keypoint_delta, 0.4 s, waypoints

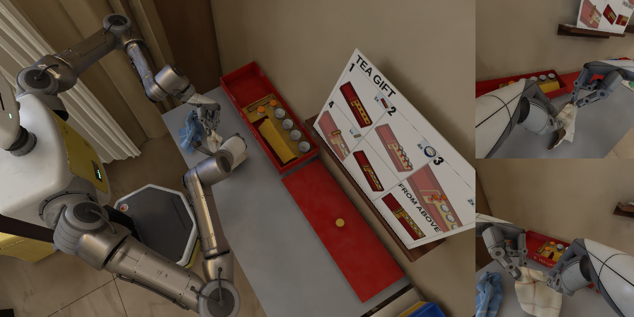R -100 945 458, -31 87 38, 78 0 63, 0, tips 17 43 134, 19 58 135, 7 49 68, -11 46 60. L -153 950 518, 5 75 -66, -95 -18 -27, 0, tips 17 -42 135, 19 -57 136, 7 -48 67, -11 -46 60. Base. Camera 1169, -6 92 39, 100 6 0

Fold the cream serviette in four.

R500500497496500499503500505t501516494i502485494m500500500r500500500 L501489499495507509496507508t502477491i503523490m500500500r500500500
